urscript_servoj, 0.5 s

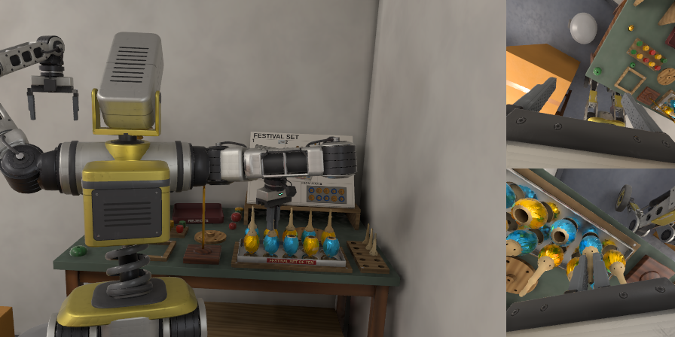R joints 75 126 -84 140 -89 79 -13, 180 -420 119, 1 1 -100, -47 88 0, 10. L joints 139 37 -109 78 -54 110 -140, 430 223 423, 0 0 -100, -2 -100 0, 110. Torso joints 384. Base. Camera -972 -19 547, 94 -27 -20, -27 -96 4
servoj([1.3157, 2.1922, -1.4683, 2.4493, -1.5540, 1.3757, -0.2231]) # right
rq_move(232) # right
servoj([2.4297, 0.6428, -1.8969, 1.3594, -0.9495, 1.9188, -2.4424]) # left
rq_move(0) # left
set_torso([0.384])
set_base([0.000, 0.000, 0.0000])

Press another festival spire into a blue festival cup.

servoj([1.3084, 2.1956, -1.4725, 2.4516, -1.5595, 1.3657, -0.2237]) # right
rq_move(254) # right
servoj([2.4305, 0.6426, -1.8966, 1.3589, -0.9492, 1.9197, -2.4424]) # left
set_base([0.000, 0.000, -0.0003])
